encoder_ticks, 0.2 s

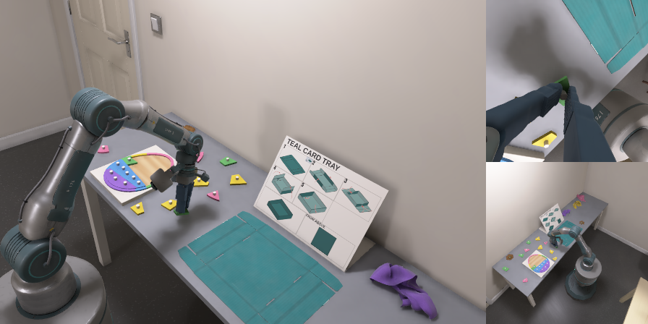R joints 18 32 101 -8 64 -108, 478 -180 809, -31 -2 -95, -95 -7 31, 11. Torso joints 21. Base. Camera -430 -756 1768, 76 29 -57, 39 -92 5
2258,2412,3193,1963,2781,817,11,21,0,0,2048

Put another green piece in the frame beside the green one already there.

2244,2410,3164,2017,2822,944,7,21,0,0,2048
